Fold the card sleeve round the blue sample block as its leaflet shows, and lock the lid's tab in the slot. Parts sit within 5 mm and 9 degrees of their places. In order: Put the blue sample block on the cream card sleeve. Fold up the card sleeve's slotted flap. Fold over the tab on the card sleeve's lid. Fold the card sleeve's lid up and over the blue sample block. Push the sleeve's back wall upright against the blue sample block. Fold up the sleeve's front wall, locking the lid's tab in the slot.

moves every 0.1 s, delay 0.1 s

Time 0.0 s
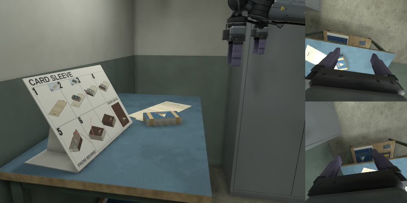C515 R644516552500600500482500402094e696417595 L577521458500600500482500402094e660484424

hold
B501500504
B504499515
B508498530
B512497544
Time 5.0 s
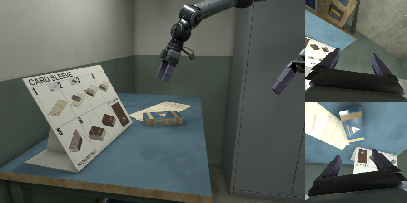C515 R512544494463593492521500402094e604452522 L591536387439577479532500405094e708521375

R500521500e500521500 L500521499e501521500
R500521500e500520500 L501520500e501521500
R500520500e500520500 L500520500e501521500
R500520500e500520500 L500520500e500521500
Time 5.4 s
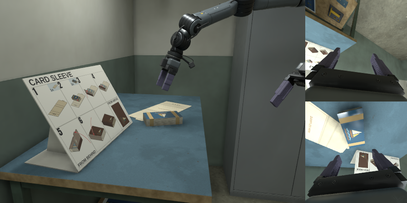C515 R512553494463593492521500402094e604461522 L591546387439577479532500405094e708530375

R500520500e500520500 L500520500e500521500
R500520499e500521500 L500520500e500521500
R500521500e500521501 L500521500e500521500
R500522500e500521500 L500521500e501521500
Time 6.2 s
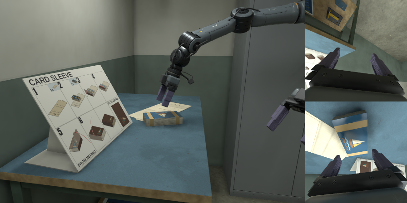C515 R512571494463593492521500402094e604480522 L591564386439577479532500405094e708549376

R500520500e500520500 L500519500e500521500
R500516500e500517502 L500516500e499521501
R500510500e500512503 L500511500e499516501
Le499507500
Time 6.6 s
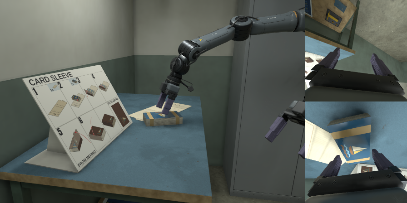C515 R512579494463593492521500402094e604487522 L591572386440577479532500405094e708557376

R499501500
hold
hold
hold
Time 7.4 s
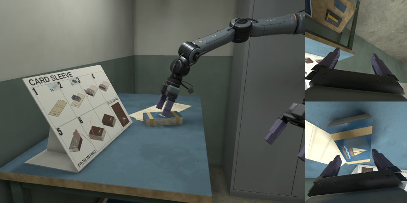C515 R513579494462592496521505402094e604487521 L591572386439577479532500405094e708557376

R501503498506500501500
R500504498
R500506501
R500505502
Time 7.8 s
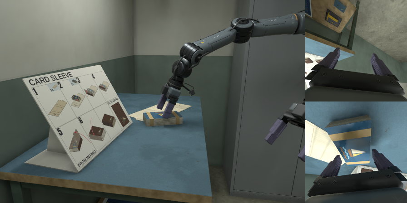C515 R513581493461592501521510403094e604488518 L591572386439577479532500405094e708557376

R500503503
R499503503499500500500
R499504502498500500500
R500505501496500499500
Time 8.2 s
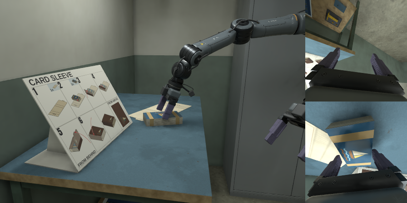C515 R513582494461592500521509403094e604489519 L591572386439577479532500405094e708557376

R500506501496500499500
R500506501496500499500
R500506500496500499500
R500506500
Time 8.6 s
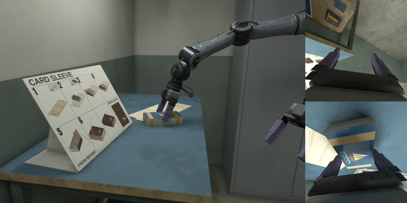C515 R513585494463593494522502402094e605491520 L591572386439577479532500405094e708557376

R500506500499500500500
R500506499
R500506499499500500500
R500506499
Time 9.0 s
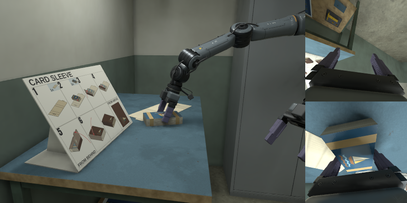C515 R513587494463593492521500402094e605493519 L591572386439577479532500405094e708557376

hold
hold
R501504499499500500481
hold
hold
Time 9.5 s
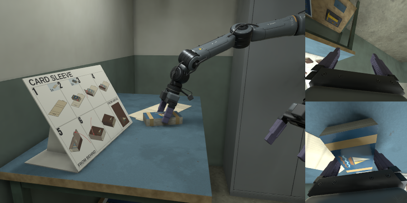C515 R513588494463593492521500402094e605493520 L591572387439577479532500405094e708557376

hold
hold
hold
R502502500
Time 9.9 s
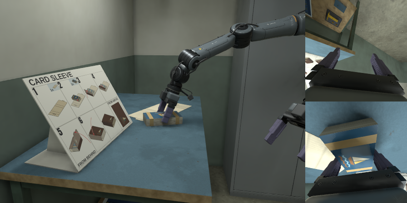C515 R512587494463593493521501402092e605493519 L591572387439577479532500405094e708557376

R502494501
R502486506499503499500
R501485523500512500500
R501489541500520500500e501488526
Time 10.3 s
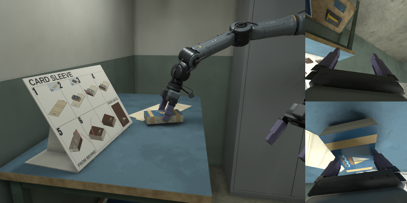C515 R513584498463593495513500401092e605490525 L591572386440577479532500405094e708557376

R504495556500526500500e502493529
R506498562500530500500e504497527 L500501501
R507499564500531500500e503501523
R506499562500530500500e503503516
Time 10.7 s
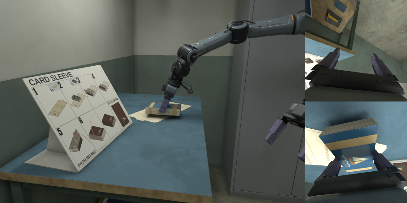C515 R516583524464593511470500404092e606489536 L591572387440577479532500405094e708557376

R505499556500527500500
R504500544500522500500
R503506527501513500500
R501510510501505500500
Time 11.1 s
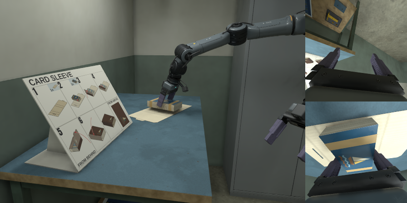C515 R518584544470593522441500419092e607492538 L591572387439577479532500405094e708557376

R501508502500502500500
hold
hold
hold
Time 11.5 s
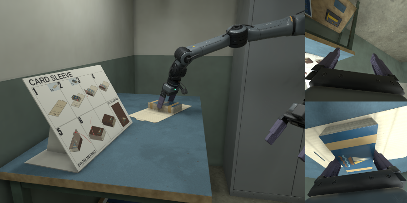C515 R518586544470593522440500420092e607493537 L591572387439577479532500405094e708557376

hold
R498502500500499500500
R498505501
R499505500
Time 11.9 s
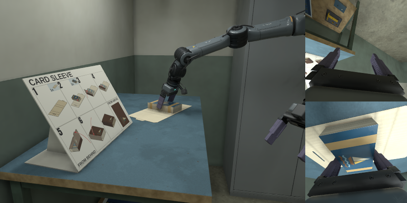C515 R518587544470593522440500420092e607494536 L591572387440577479532500405094e708557376

R499505500
R500506500
R501508499500499500500
R506508496500497500500
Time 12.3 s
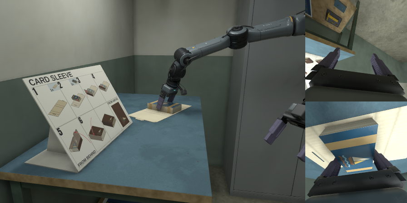C515 R518587545470593522440500420092e607495535 L591572387439577479532500405094e708557376

R511508491500495500500
R519508484500492500500
R525508479500491500500 L503500499500500500500
R527508480500491500500
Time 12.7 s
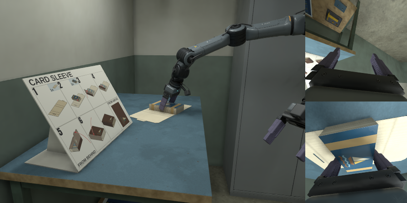C515 R523587539467592520448500415092e609491546 L591572387439577479532500405094e708557376

R527508479500490499500
R528508478499490499500
R529508477500490499500
R529508477500490499500
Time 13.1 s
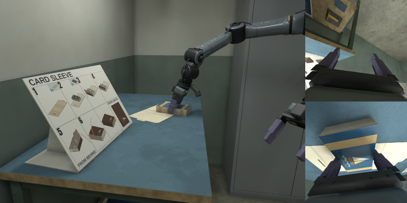C515 R532587531465592516460500408092e613488555 L590572387439577480532500405094e708557376

R529508478499490499500
R528508478499490498500
R528508478499491498500 L502501499
R527508479499491498500
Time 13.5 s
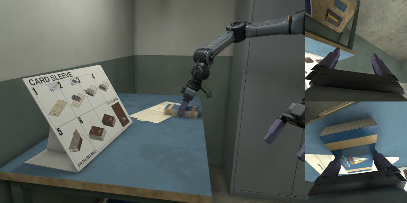C515 R542587522462592511473500404092e615488560 L590572387439577480532500405094e708557376

R525508482499492498500
R521508486499493498500
R516507489499495498500
R510506494
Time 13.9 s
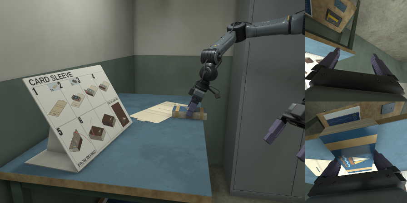C515 R549587516462592507482500402092e616488562 L591572387439577479532500405094e708557376

R507504497
hold
hold
hold
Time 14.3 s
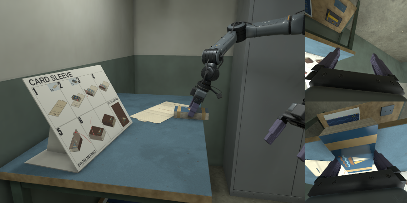C515 R550587516462592507483500401092e617488563 L591572387439577479532500405094e708557376

R502493500e500494501
R498484504499502499500e500489501
R480484517500508500500
R464491531500513500500
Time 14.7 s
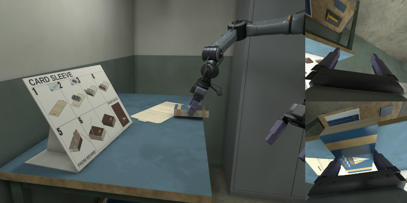C515 R547583519463593508478500402092e616485562 L591572386439577479532500405094e708558376

R454496538500517500500
R452499542500519500500
R456499539500517501500
R461499535501515501500
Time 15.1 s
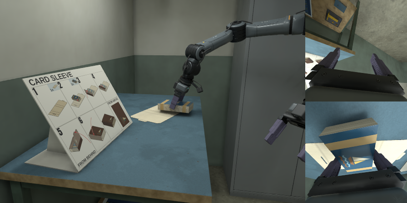C515 R527583536467593517453500412092e611488553 L591572386439577479532500405094e708557376

R472503524501511501500
R485507512501506501500
R494507505
hold
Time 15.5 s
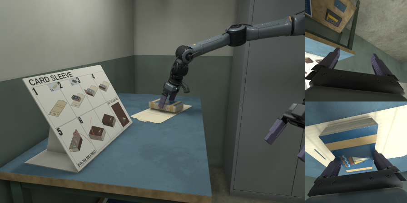C515 R519586543469593521444500417092e608493542 L591572386439577479532500405094e708557376

hold
hold
hold
hold
R500502498500501500500
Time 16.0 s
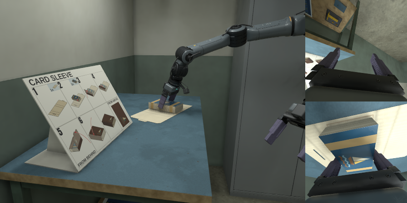C515 R519586543469593521444500417092e608493542 L591572386439577479532500405094e708557376

R499504496
R499504496
R499504499500500500510
hold
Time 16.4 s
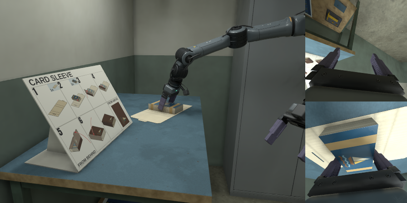C515 R519587542469593522443500418092e608494540 L591572386439577479532500405094e708557376

hold
R501505501
R501509501
R501511501
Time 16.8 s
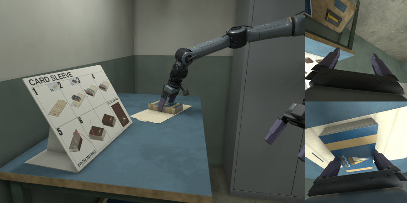C515 R519587542469593521443500418094e608495539 L591572387439577479532500405094e708557376

R501514501
R501516501
R502517500
R506518497500499500500e501505500
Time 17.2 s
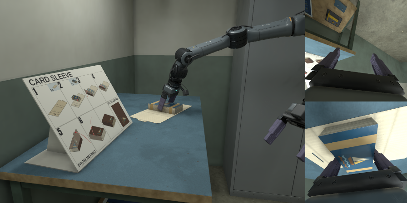C515 R519588542469593521443500418094e608495539 L591572387439577479532500405094e708557376

R510518494500498500500
R516517488500496500500
R522518484500495500500
R521518486
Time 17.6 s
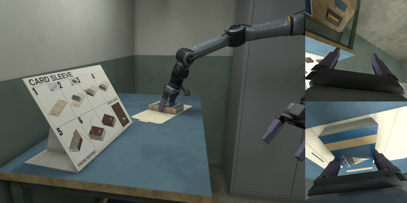C515 R521587539468592521445500416094e609493544 L590572387439577479532500405094e708558376

R518518489499497499500
R515518491
hold
hold
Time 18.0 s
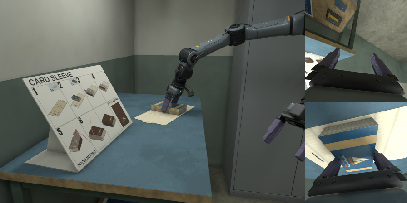C515 R523587538467592521447500415094e609492546 L590572387439577480532500405094e708557376

R515518492499497499481
R519519489499495499500
R521519488499495499500
R522520487499494499500
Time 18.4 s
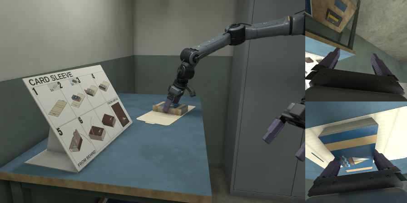C515 R526587535466592519450500413094e610491549 L590572387439577480532500405094e708557376

R524520486499494499500
R524520486499494498500
R524520486499493498500
R524520486499493498500
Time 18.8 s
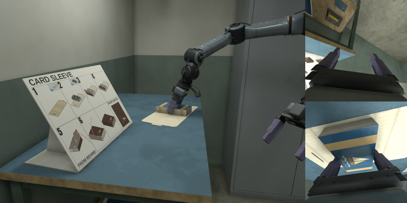C515 R531587531465592517457500410094e612490554 L590572387439577480532500405094e708557376

R524520487499494499500
R524520487499494499500
R523520488499494498500e503502505
R521520490499495498500
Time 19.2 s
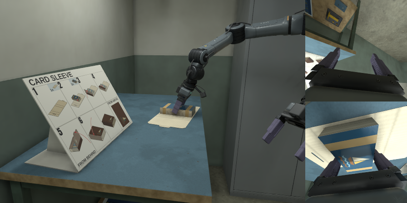C515 R535587527464592514464500407094e613489557 L590572387439577480532500405094e708557376

R518520493
R515520495
hold
hold
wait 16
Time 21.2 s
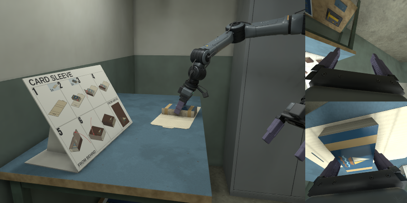C515 R536587526463592514465500406094e614489557 L590572387439577480532500405094e708557376

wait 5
R518520493499497498500
R522520490499496498500
R523520490499495499500
R525520489499495499500
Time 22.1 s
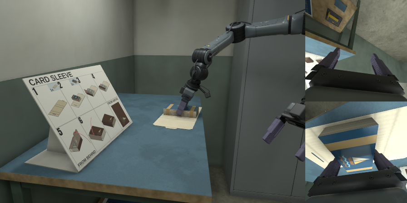C515 R540587524463592512469500405094e614488559 L590572387439577479532500405094e708557376

R525520488499495498500
R525520487499495498500
R525520488499495498500
R526520488499494498500
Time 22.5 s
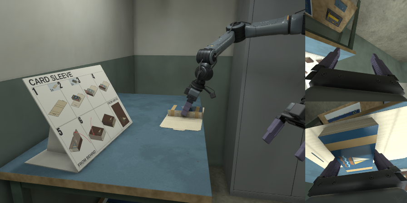C515 R545587520462592510475500403094e616488561 L590572387439577480532500405094e708557376

R526520488499494498500
R525520488499495498500
R523520489499496498500
R521519491499496498500
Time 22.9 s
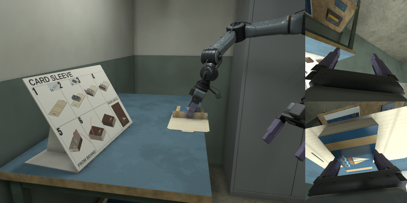C515 R549587516462592507481500402094e617488562 L590572387439577480532500405094e708557376

R516516494e500501500
R510512498
R505508499
R502505500
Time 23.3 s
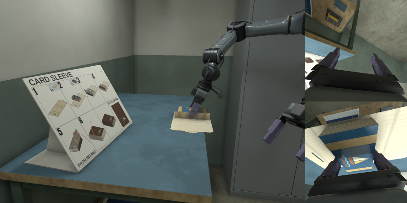C515 R551587515462592506484500401092e617487563 L591572387439577479532500405094e708557376

R501504501
hold
hold
R500500500500500500500
hold
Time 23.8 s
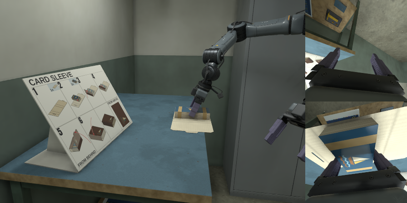C515 R551587515462592506484500401092e616487563 L591572386439577479532500405094e708557376

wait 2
R500500500500500500510
hold
R500498501
R501492501
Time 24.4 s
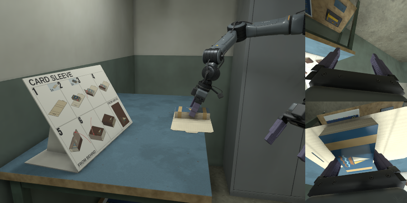C515 R551587515462592506484500401094e617487563 L591572387439577479532500405094e708557376

R501484501
R501476500500500499500
R501476496500499500500
R503486486500497502500
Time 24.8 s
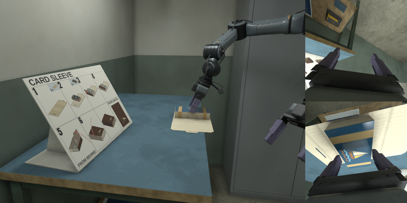C515 R551579515463593506484500401094e618483565 L591572387439577479532500405094e708557376

R507495472500495505500
R512497455501492508500e490500486
R515495444501489510500e487499479
R516494439500488511500e487502474
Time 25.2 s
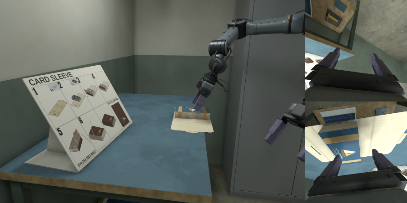C515 R555576500454589502494500400094e614483559 L591572387439577479532500405094e708557376

R516495438500488511500e485504471
R516495440499488511500e487505470
R514495448499489510500e490504472
R510497463499492507500
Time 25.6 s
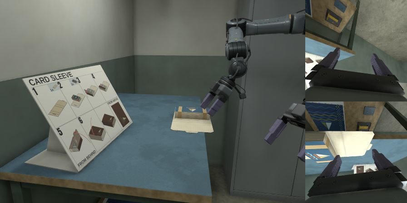C515 R562573474440580492512500401094e609485546 L591572386439577479532500405094e708557376

R506498477499495504500
R503499490
hold
hold
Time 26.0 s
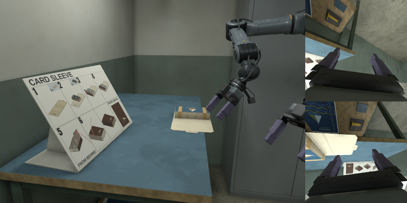C515 R564572465437577488518500402094e608486543 L591572387439577479532500405094e708557376

hold
Re503510504
Re507525509
Re510534512
Re512535511
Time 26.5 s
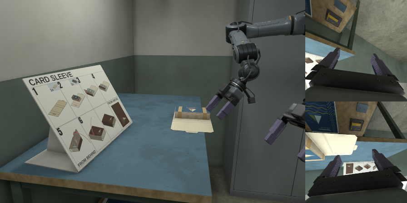C515 R564572465437577488518499402094e610495546 L591572386439577479532500405094e708558376

Re513534508
Re513533506
Re514533505
Re515532503
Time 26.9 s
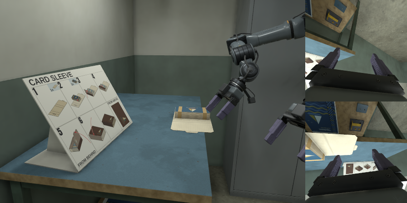C515 R564572465437577488518499402094e616510550 L591572386439577479532500405094e708558376

Re517533500
Re518533498
Re519532497
Re520531495
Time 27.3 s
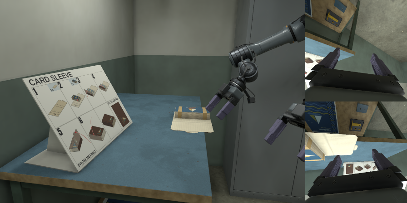C515 R564572465437577488518500402094e623524549 L591572387439577479532500405094e708557376

Re521531493
Re522530492
Re523529491
Re524527491
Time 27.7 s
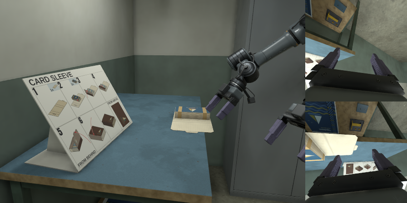C515 R564572465437577488518499402094e633537546 L591572387439577479532500405094e708558376

Re524524491
Re523521492
Re522518493
Re520515494
